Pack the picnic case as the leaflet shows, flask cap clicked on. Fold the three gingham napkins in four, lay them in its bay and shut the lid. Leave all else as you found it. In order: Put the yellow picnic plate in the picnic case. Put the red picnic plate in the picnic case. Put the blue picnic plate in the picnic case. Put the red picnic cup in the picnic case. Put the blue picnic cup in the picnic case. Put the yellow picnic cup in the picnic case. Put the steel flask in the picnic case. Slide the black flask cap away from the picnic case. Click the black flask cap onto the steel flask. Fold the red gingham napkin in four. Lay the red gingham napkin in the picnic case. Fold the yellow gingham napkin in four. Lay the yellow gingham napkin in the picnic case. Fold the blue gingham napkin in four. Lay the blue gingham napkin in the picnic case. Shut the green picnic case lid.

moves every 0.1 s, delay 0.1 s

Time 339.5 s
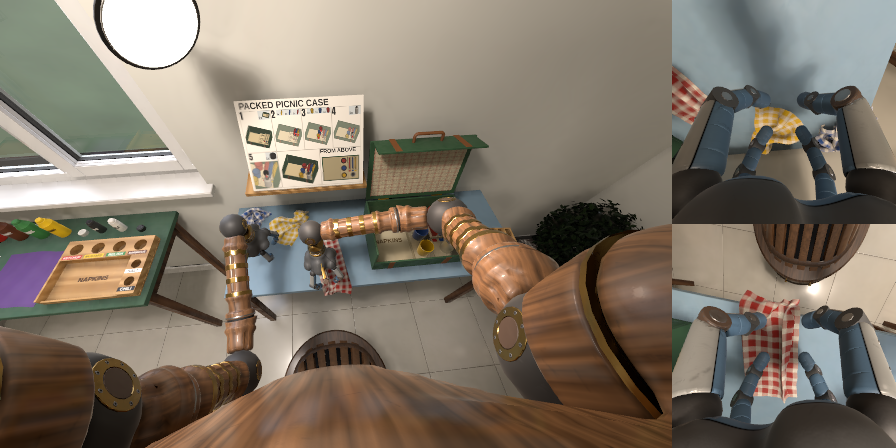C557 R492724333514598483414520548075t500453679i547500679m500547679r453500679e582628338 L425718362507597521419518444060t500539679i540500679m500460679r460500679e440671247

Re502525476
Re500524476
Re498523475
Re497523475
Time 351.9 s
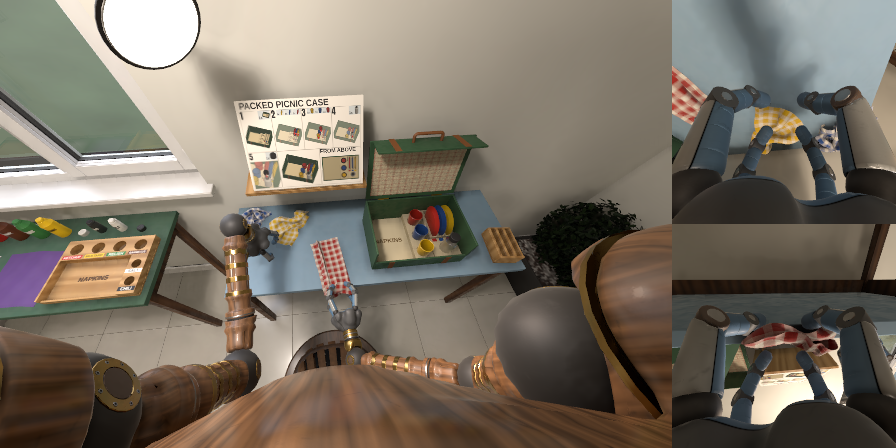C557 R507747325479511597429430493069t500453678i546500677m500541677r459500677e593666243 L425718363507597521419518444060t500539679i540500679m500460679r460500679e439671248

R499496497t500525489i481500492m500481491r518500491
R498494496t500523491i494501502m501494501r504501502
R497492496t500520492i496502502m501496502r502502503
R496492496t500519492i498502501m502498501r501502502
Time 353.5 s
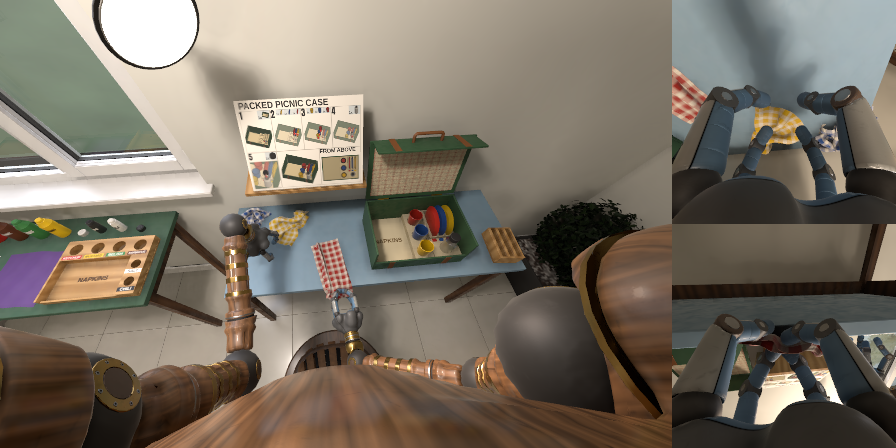C557 R508748323479513597430428495021t500467680i512495669m498508668r493495668e595665241 L425717362507597521419518444060t500539679i540500679m500460679r460500679e439671247

Rt500536479
Rm502481485
R496489496r520506485
Rt500537478i477506485m502481485
hold
Rm502480485
R495489496i477506484
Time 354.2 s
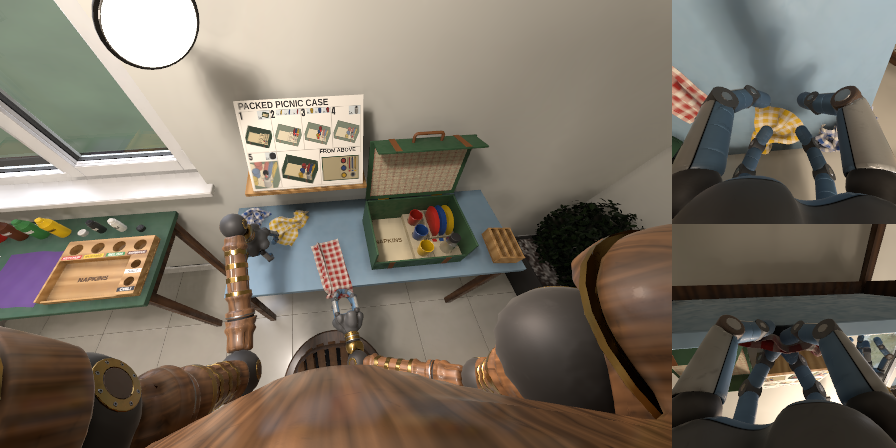C557 R508748322479513597431428495019t500468680i512494670m497507669r493494668e595665241 L425717362507597521419518444060t500539679i540500679m500460679r460500679e439671247

Rr521506485
R495490495t500537478m503480484
hold
Ri476506483
Rr521507484
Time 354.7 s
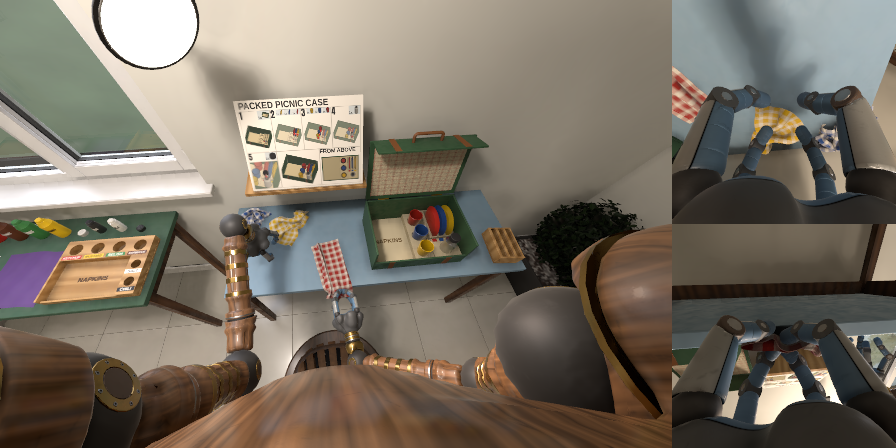C557 R508748322479513597430429494018t500469681i512493670m497506669r493493669e595665241 L425718362507597521419518444060t500539679i540500679m500460679r460500679e439671247

Rm503479484
hold
Rr522507484
Rt500537478
Rt500537477
Ri475507482m502479483r522507483
R495489496t500538477
hold
R496491495
R496492495
R497495494m502478483r523507483
R498497493i474507482
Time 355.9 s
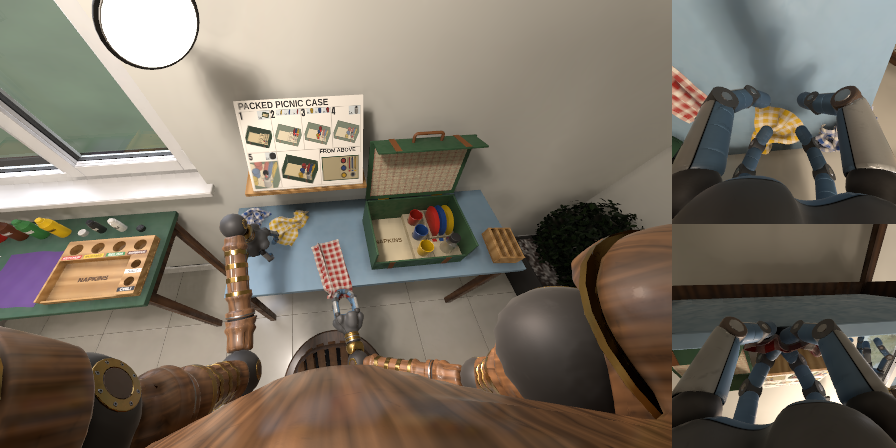C557 R509749322479512597430429494015t500472680i512494670m498506669r493493669e594665241 L425718362507597521419518444060t500539679i540500679m500460679r460500679e439671247

R499497491t500530480m502478482
R503502492t500523485i479503486m502481486r517504488
R501501494t500517490i485502492m502487492r511504494
R501500496t500511494i493502497m502494497r503503499
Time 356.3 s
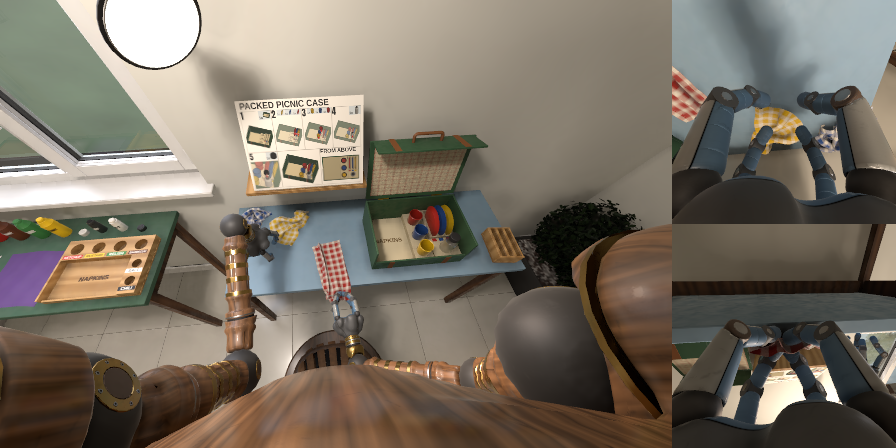C557 R509749320479511597429429493009t500481677i513498672m498510671r493497669e594666242 L425718363507597522419518444060t500539679i540500679m500460679r460500679e439671248

hold
Ri491501495r504502498
Rm501491495
Ri490500495
R500499499
Rr505501498
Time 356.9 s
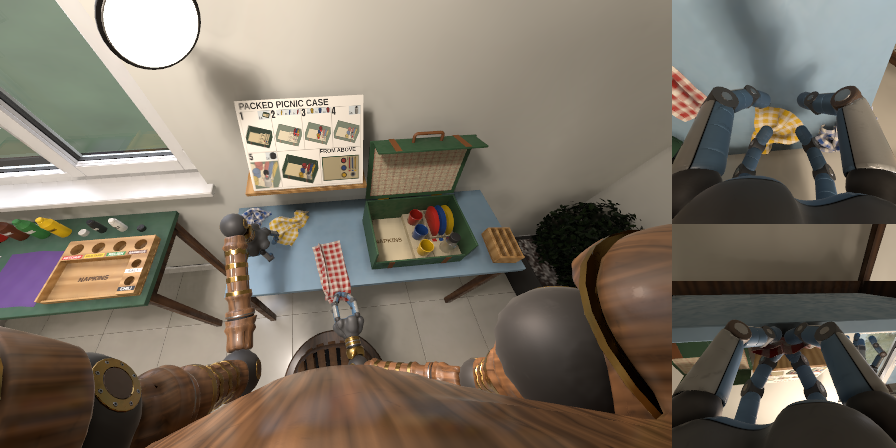C557 R509749319479510597429430493011t500482677i514501674m499512674r493499671e594666242 L425718363507597521419518444060t500539679i540500679m500460679r460500679e439671248

Rt500510495
R500499499
Rm502490494
Rt500511494i489499494m501489494r506501497
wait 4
R500498499
hold
hold
hold
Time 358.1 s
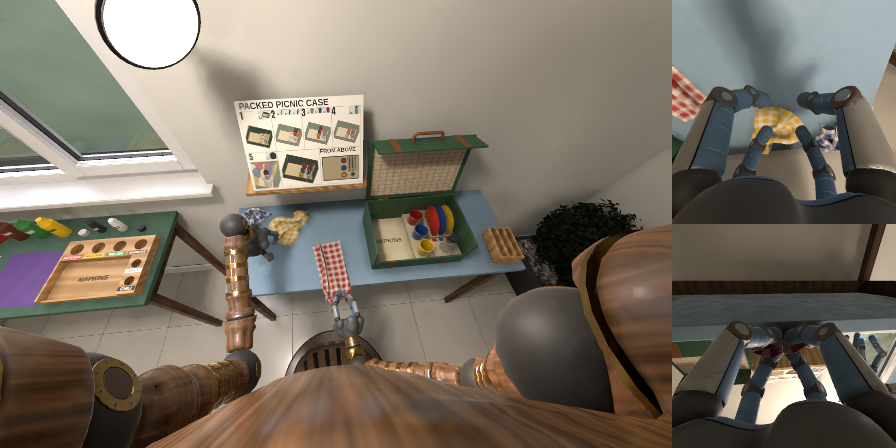C557 R509748319479510597429430493010t500482677i514501674m499512674r493499671e594665242 L425718363507597521419518444060t500539679i540500679m500460679r460500679e439671248

R500495500
R500490501499500500500
R500486502498500500500
R499482502498500499500
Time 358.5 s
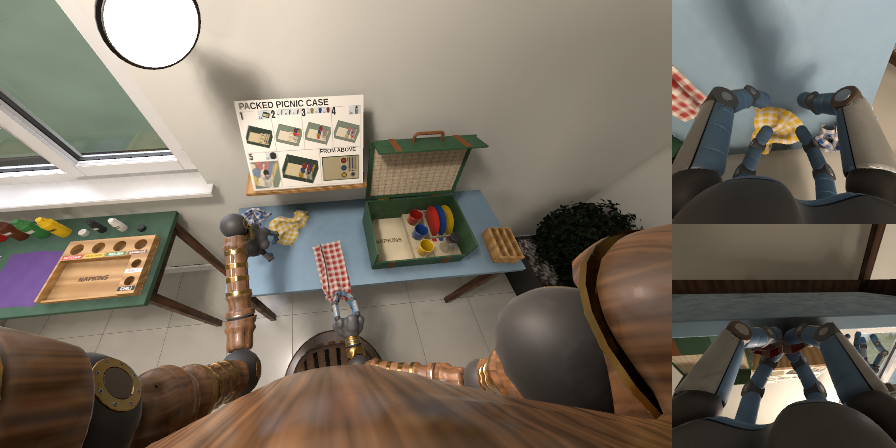C557 R509745319480512597429430494010t500482677i514501674m499512674r493499671e596665241 L425718363507597521419518444060t500539679i540500679m500460679r460500679e439671248

R499477503498500499500
R498473505498500500500e517493498
R498469508498500500500
R497466510498500499500
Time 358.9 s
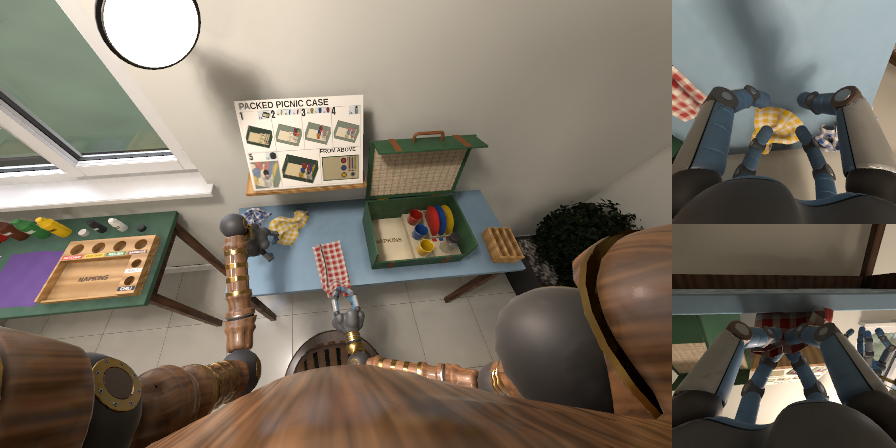C557 R508735322480516597429430497010t500482677i514501674m499512674r493499671e603662239 L425718363507597521419518444060t500539679i540500679m500460679r460500679e439671248

R498465513498500499500
R497465515
R497465516499500500500
R498466516
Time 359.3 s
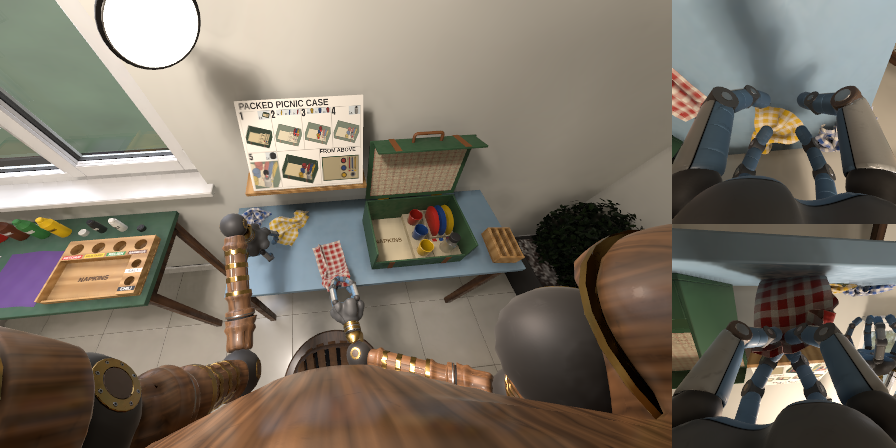C557 R507720328480520596428431499010t500482677i514501674m499512674r493499671e609659236 L425718363507597521419518444060t500539679i540500679m500460679r460500679e439671248

R497467516500500500500
R497467516499500500500e505497500
R499465514e506497500
R501464510499501500500e505497498
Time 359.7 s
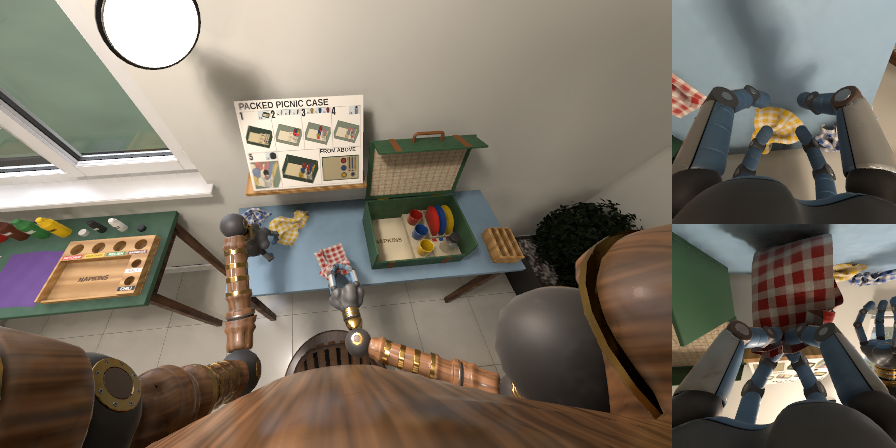C557 R506705336480522596428431501010t500483677i514501674m499512674r493499671e612657235 L425718363507597521419518444060t500539679i540500679m500460679r460500679e439671248

R503464507
R503463505499502500500
R504462504499502500500
R505463503499502500500
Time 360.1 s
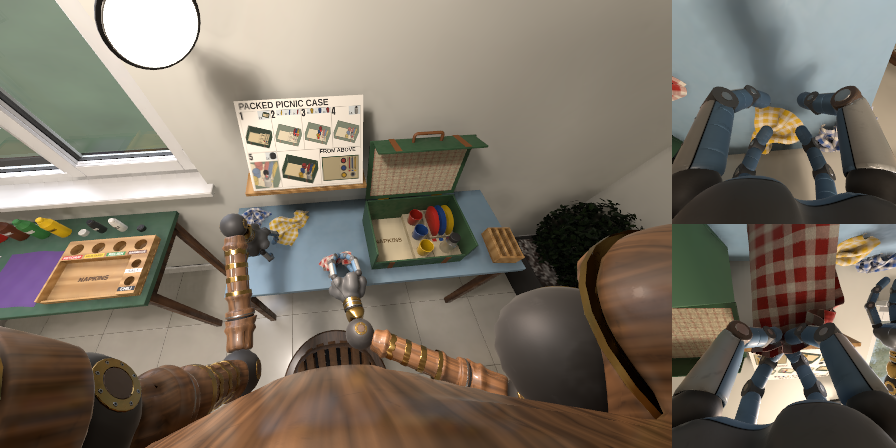C557 R507691339482524595427431504010t500483677i514501674m499512674r493499671e614655233 L425718363507597521419518444060t500539679i540500679m500460679r460500679e439671248

R509466502500502500500e505497498
R514470501501502500500e508494498
R520474499501503500500e513490494
R526478498502503500500e517487491
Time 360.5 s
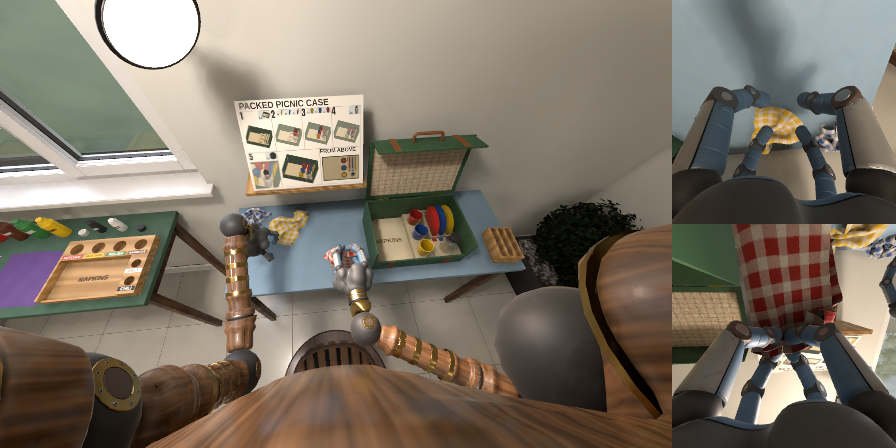C557 R511676340485525596427431507010t500483677i514501674m499512674r493499671e617653231 L425718363507597521419518444060t500539679i540500679m500460679r460500679e439671248

R531482496e522482489
R533485496503502500500e524480488
R534486497503502500500e524478489
R534487498502502501500t500514492i485499490m501484490r511501494e524476489
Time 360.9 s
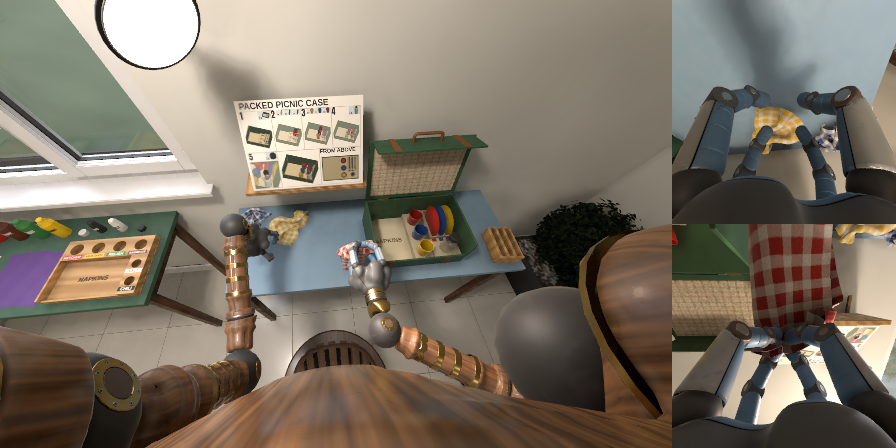C557 R525668339488523597428431507010t500483677i514501674m499512674r493499671e627646226 L425718363507597521419518444060t500539679i540500679m500460679r460500679e439671248

R535489500502502501500t500511494i489499493m501488493r506501497e524474489
R535490501e523473489
R536491503r507501497e523472490
R536491504e522471491
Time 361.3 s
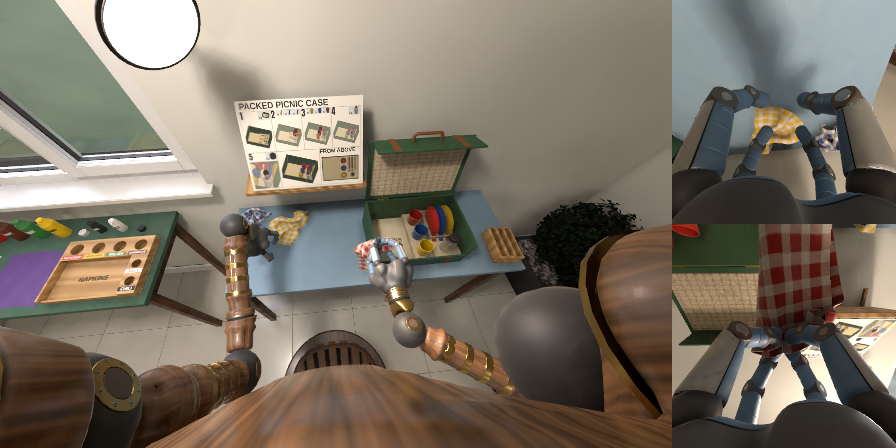C557 R542663339490521597429430507010t500483677i514501674m499512674r493499671e638634221 L425718363507597521419518444060t500539679i540500679m500460679r460500679e439671248

R536492504e521469491
R535492504i488499493e520468492
R533492505500501499500e514473488
R531493508499501499500e502482477
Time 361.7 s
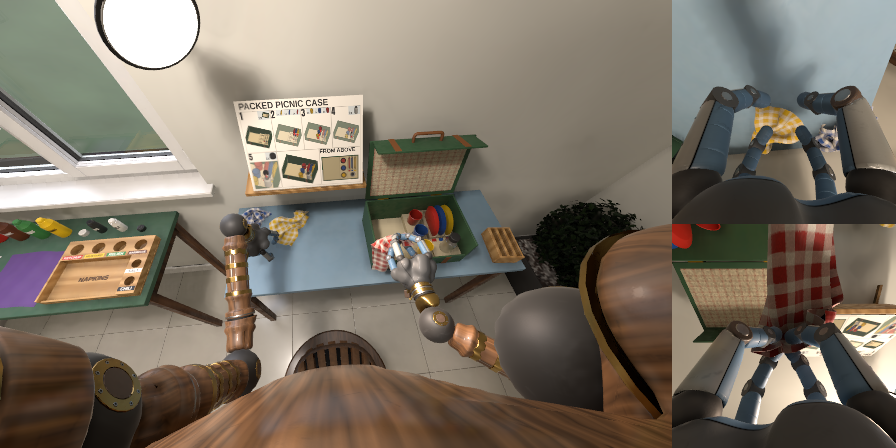C557 R558659342490521597428431507010t500482677i514501675m499512674r493499672e648619217 L425718363507597521419518444060t500539679i540500679m500460679r460500679e439671248

R525494514497501499500e496493476
R519495520496500499500t500513493i486499492m501486492r509501495e495501489
R513496527494500500500t500516490i482500488m501482488r513501491e499507509
R508498531492501499500t500513493i486499492m501485492r509501495e504511525
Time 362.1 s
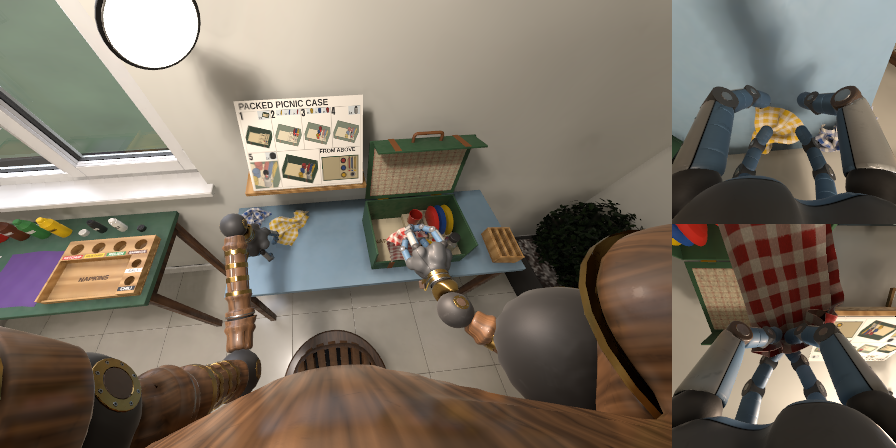C557 R568657348490525596428432510010t500483677i514501675m499512674r493499672e648615210 L425717363507597521419518444060t500539679i540500679m500460679r460500679e439671248

R503502531491500499500t500516490i482499488m501481488r513500491e505513533
R501506528490500499500t500519489i478499485m501477485r517500489e503514534
R500509521490501498500t500522486i474499481m501474481r521500485e501513530
R498511514490501498500t500524484i470499478m501470478r524500482e499513524
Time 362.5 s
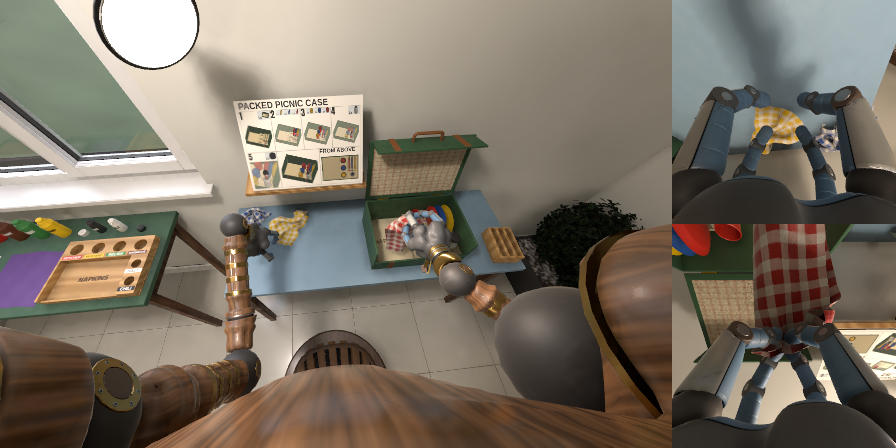C557 R571660363491540591427435521009t500483677i514501675m499512674r493500672e649620222 L425718363507597521419518444060t500539679i540500679m500460679r460500679e438671248

R498512509492500499500t500527481i467499474m501467474r528500478e495513516
R499511506493500499500t500525483i470499477m502469477r525500481e493513510
R499509504494500499500t500520487i477499484m502476483r519500487e493511507
R499507503496500500500t500514492i484499490m502483490r512500493e495509506
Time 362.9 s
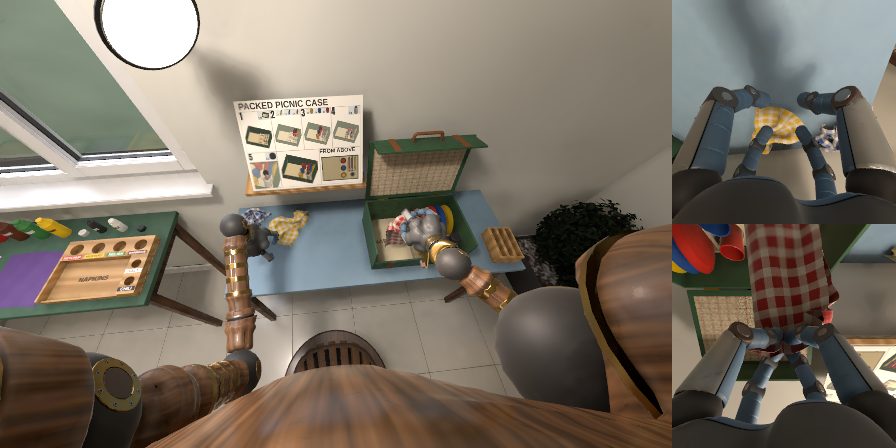C557 R571666367491551586426439528008t500484677i513501674m498512674r493500671e648625230 L425718363507597521419518444060t500539679i540500679m500460679r460500679e439671248

Rt500511494i488499493m502487493r508500496e497505504
R499500499
Rt500512493
Ri487500492m501486492
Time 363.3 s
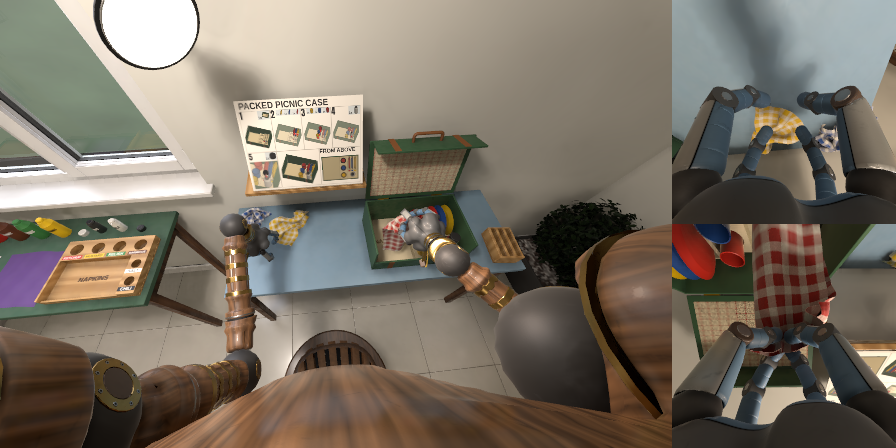C557 R571667368491553584426440530009t500483678i514500675m499512675r493500672e646627231 L425717363507597521419518444060t500539679i540500679m500460679r460500679e439671248

hold
hold
hold
hold
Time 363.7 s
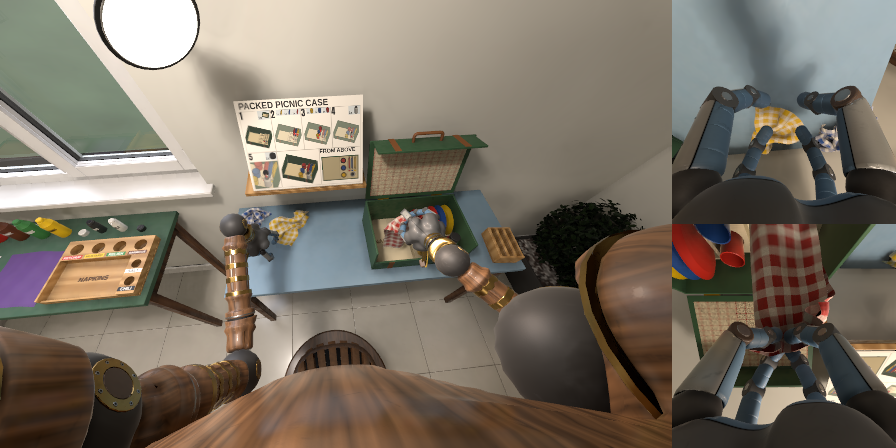C557 R571667368491553584426440530009t500483678i514500675m499512675r493500672e646627231 L425718363507597521419518444060t500539679i540500679m500460679r460500679e439671248

hold
Rr509500495
hold
R498499498
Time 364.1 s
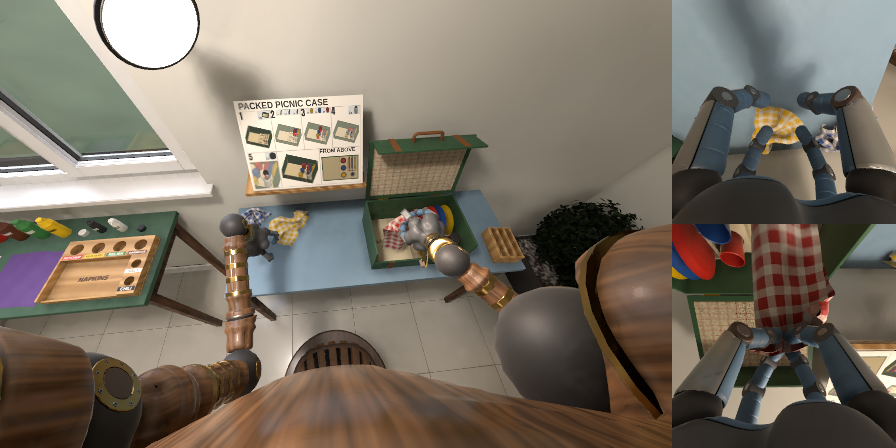C557 R571667368491553584426440530009t500483678i514500675m499512675r493500672e646627231 L425717363507597521419518444060t500539679i540500679m500460679r460500679e439671248

hold
hold
hold
hold
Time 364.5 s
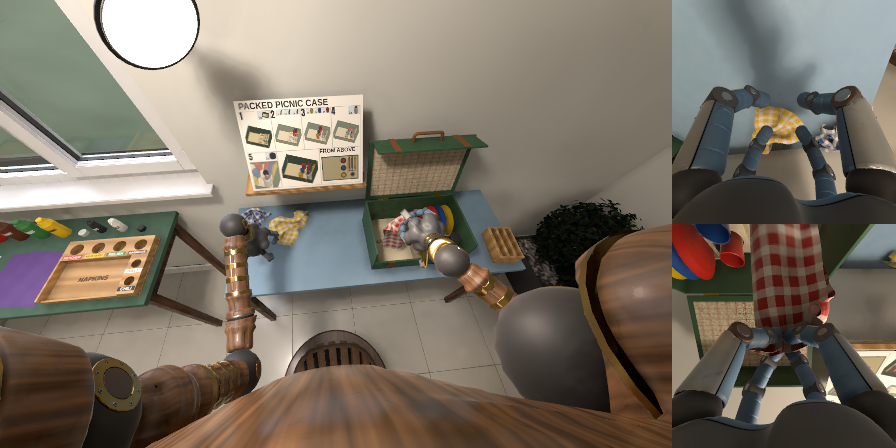C557 R571667368491553584426440530009t500483678i514500675m499512675r493500672e646628231 L425718363507597521419518444060t500539679i540500679m500460679r460500679e439671248

hold
hold
hold
hold
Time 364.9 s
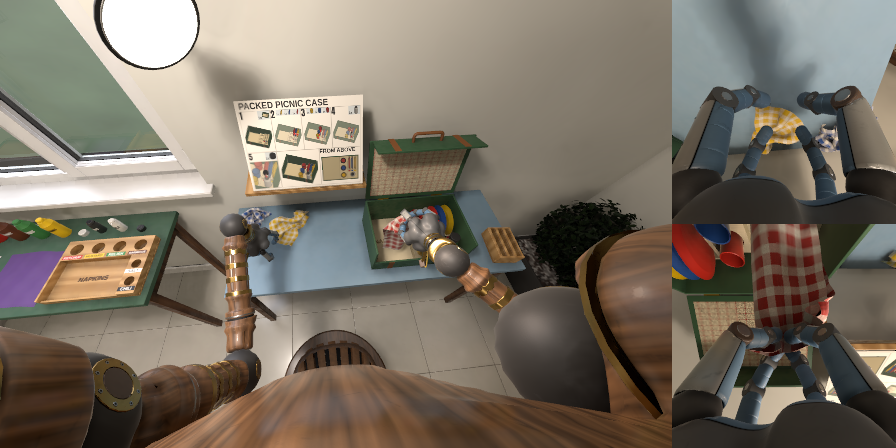C557 R571667368491553584426440530009t500483678i514500675m499512675r493500672e646628231 L425718363507597521419518444060t500539679i540500679m500460679r460500679e439671248

hold
hold
hold
hold
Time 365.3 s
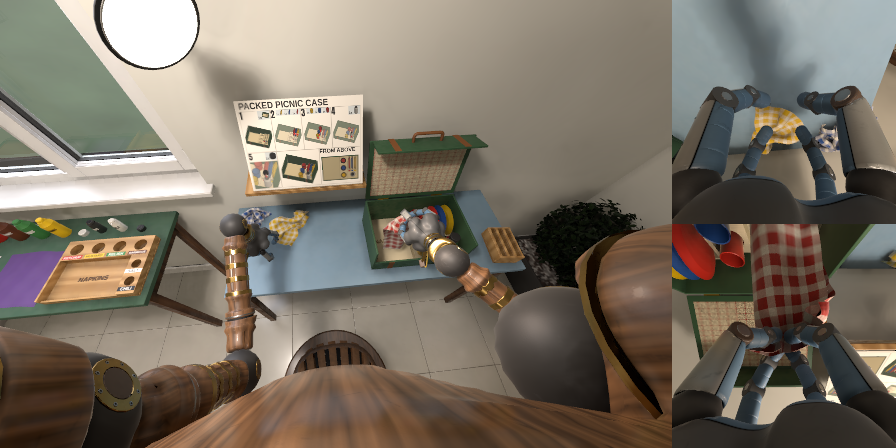C557 R571667368491553584426440530009t500483678i514500675m499512675r493500672e646628231 L425718363507597521419518444060t500539679i540500679m500460679r460500679e439671248

hold
hold
hold
hold
hold
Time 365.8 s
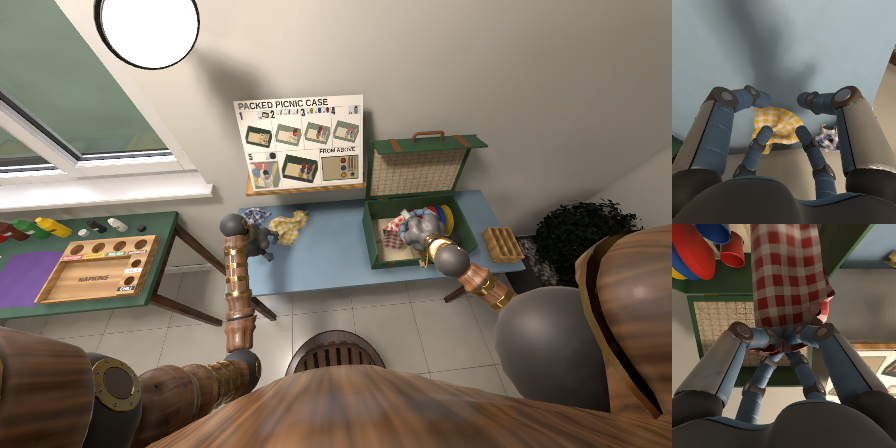C557 R571667368491553584426440530009t500483678i514500675m499512675r493500672e646628231 L425718363507597521419518444060t500539679i540500679m500460679r460500679e439671248

hold
hold
R500501499499500499500e498503501
R501503500498500499500e495505500
R501506501497500500500e495506501
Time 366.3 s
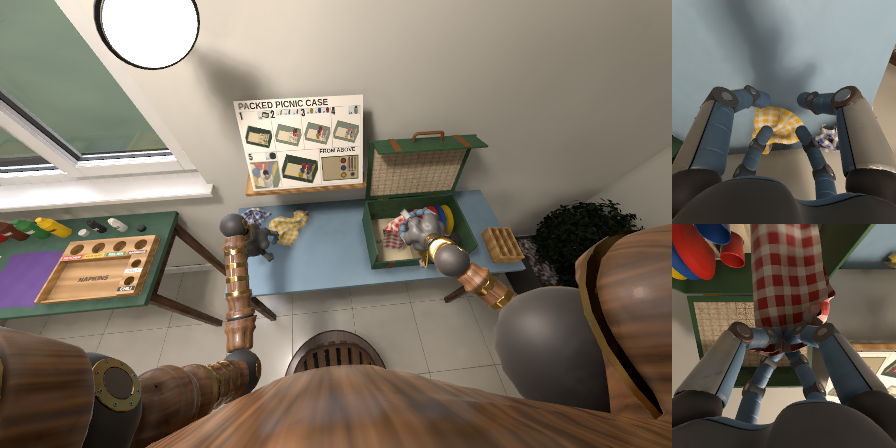C557 R571667368491553584426440530009t500483678i514500675m499512675r493500672e646628231 L425717363507597521419518444060t500539679i540500679m500460679r460500679e439671248

R501508501496500500500e496506504
R501511503495500499500
R501513506494500499500
R500516509493500499500
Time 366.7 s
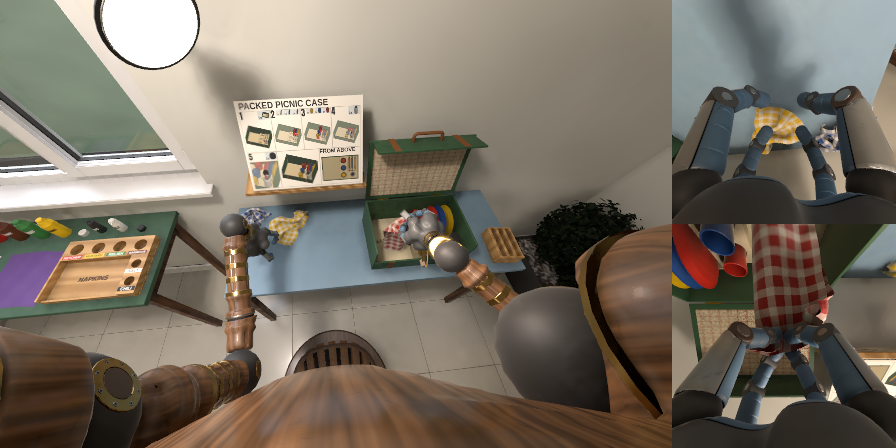C557 R572672369492558581425443534009t500483678i514500675m499512675r493500672e644630233 L425718363507597521419518444060t500539679i540500679m500460679r460500679e439671248

R498516512493500499500
R497516514493500499500
R497516515494501499500t500514492i485500491m501484490r511500494
R497516515495501499500e498504528
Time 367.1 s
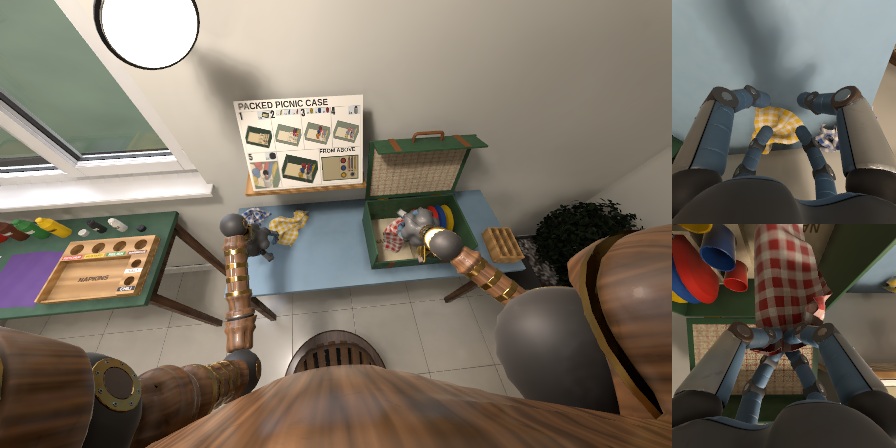C557 R572680375492567574425447540009t500483678i514500675m499512675r493500672e645632244 L425718363507597521419518444060t500539679i540500679m500460679r460500679e439671248

R498515515495500499500t500512493i487500492m501486491r509500495e499502528
R498515516495500500500t500513493
R497515516495500500500
R497515516495500499500t500514492i484500490m501484490r511500493
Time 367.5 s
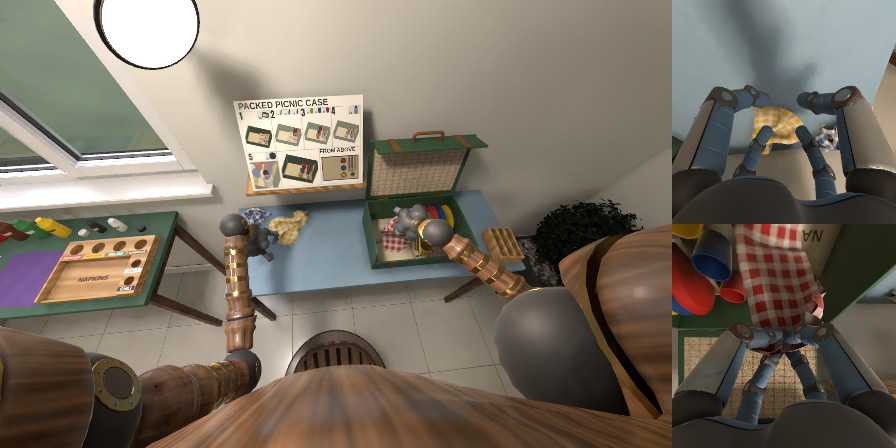C557 R571687382493573568425451544009t500483678i514500675m499512675r493500672e644633255 L425717363507597521419518444060t500539679i540500679m500460679r460500679e439671247

R498515516495500499500t500517489i480500487m501479486r515500490
R498515515495500499500t500514492i484500490m501484490r511500493
R497515515495500499500
R497515516495500500500
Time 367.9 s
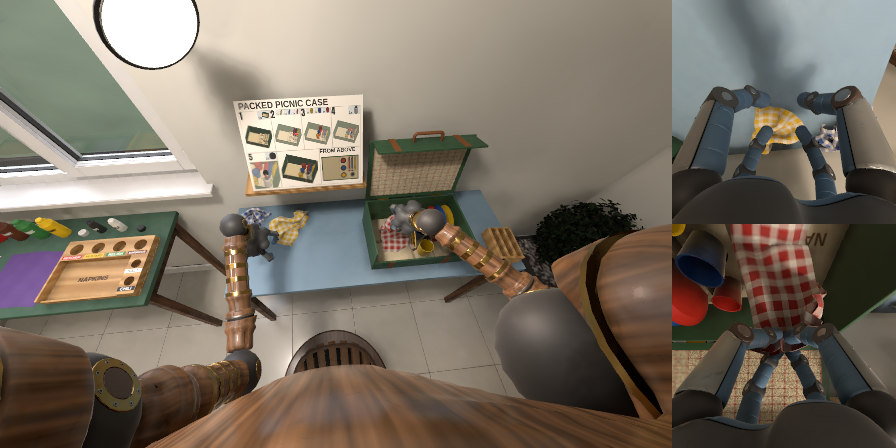C557 R570695389494578562424456548009t500484678i513500675m499512675r493500672e642635265 L425717363507597521419518444060t500539679i540500679m500460679r460500679e439671247

R498515516496500500500e487508519
R498515515496500499500e481514514
R497515514496500499500t500517489i480500487m501479486r515500490e483511516
R497514514496500499500t500520487i476500484m501475483r519500487
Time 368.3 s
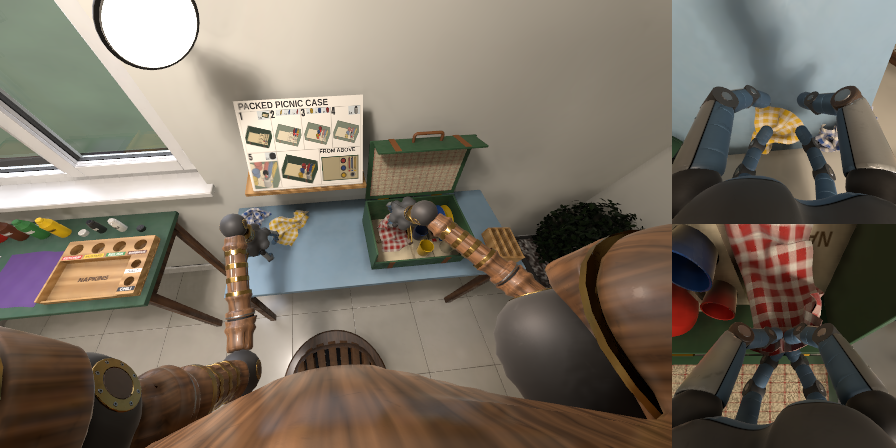C557 R570703396494583556424460551009t500484678i513500675m499512675r493500672e636639274 L425718363507597521419518444060t500539679i540500679m500460679r460500679e439671247

R498512512497500499500t500523485i473500480m501472479r523500483
R498510509498500500500i474500481m501473480r522500484
R499507507498501500500t500519488i478500485m502477484r518500488
R499505505t500513492i486500491m501484490r511500494
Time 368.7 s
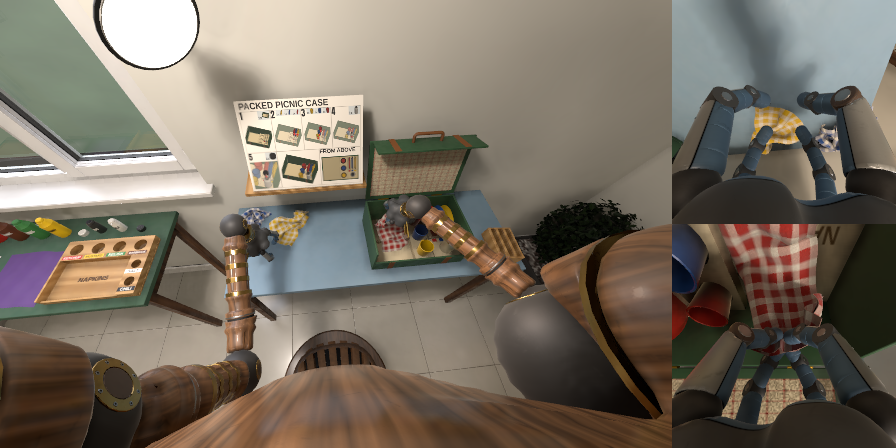C557 R569709402494586551424463553008t500484678i513500675m499512675r493500672e633640281 L425718363507597521419518444060t500539679i540500679m500460679r460500679e439671247

R499503504499500499500t500512493i487500492m501486491r509500495
hold
hold
hold
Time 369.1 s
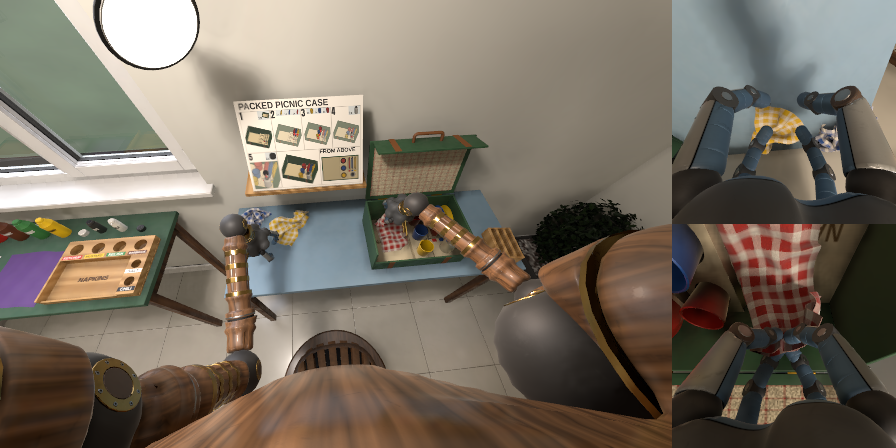C557 R569711404495587550423465554009t500484678i513500675m499513676r493500673e631640284 L425718363507597521419518444060t500539679i540500679m500460679r460500679e439671247

Rm501485491
hold
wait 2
R499500496499500500500
R499501493498500500500
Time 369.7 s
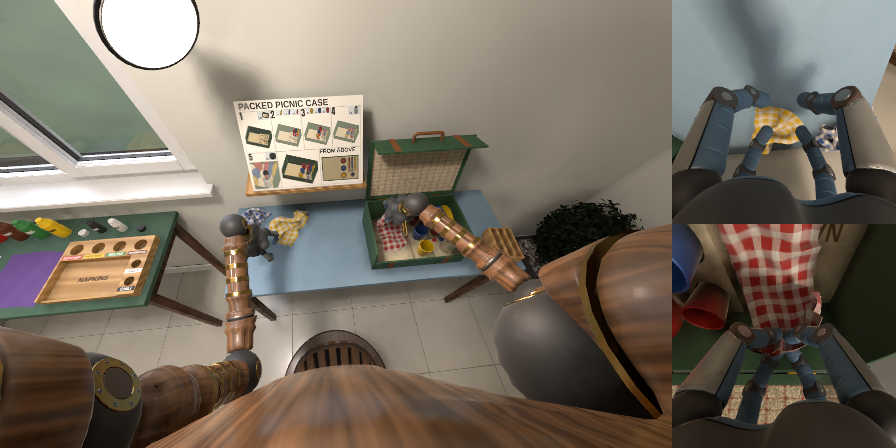C557 R569711404495587550424465554009t500484678i513500675m499513676r493500673e631640284 L425718363507597521419518444060t500539679i540500679m500460679r460500679e439671247

R499502490497500500500
R498503488497500500500
R498504485496500499500
R498505482495500499500
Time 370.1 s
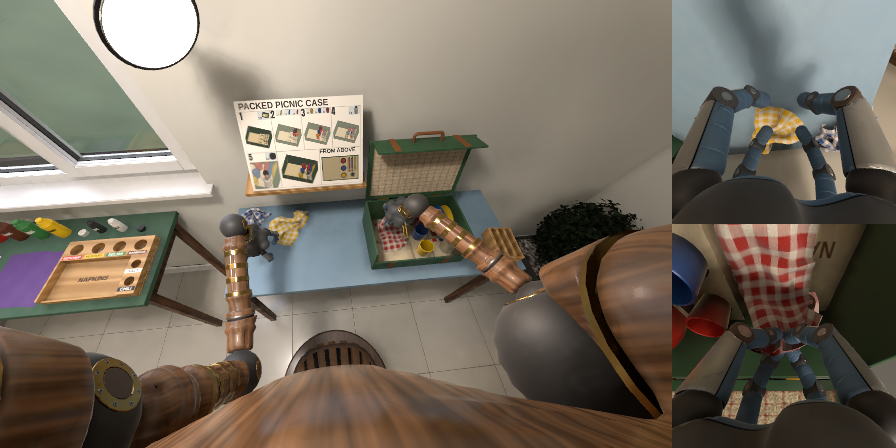C557 R568713400495589546424467556009t500484678i513500675m499513676r493500673e632640283 L425718363507597521419518444060t500539679i540500679m500460679r460500679e439671247

R498505481495500499500
R498505481495500500500
R498506482495500500500
R498508482496500499500
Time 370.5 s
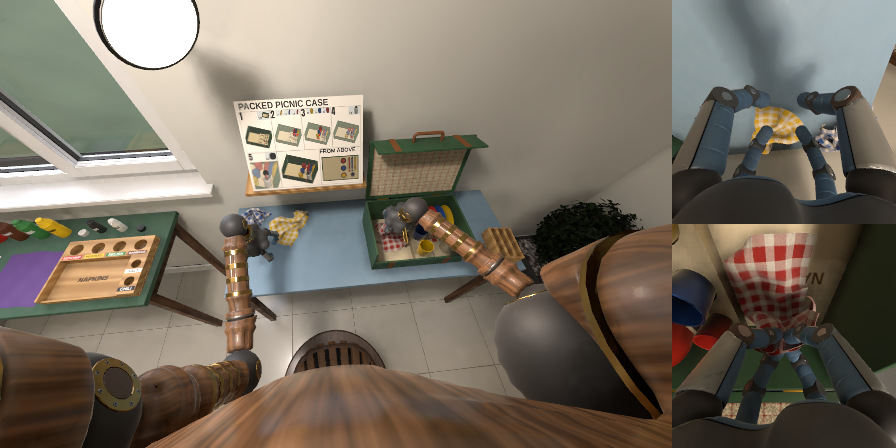C557 R568716392496592539423472558009t500484678i513500675m499513676r493500673e632640281 L425718363507597521419518444060t500539679i540500679m500460679r460500679e439671247

R498509482496500499500
R498509484496500500500
R498509486496500500500
R499508488497500499500
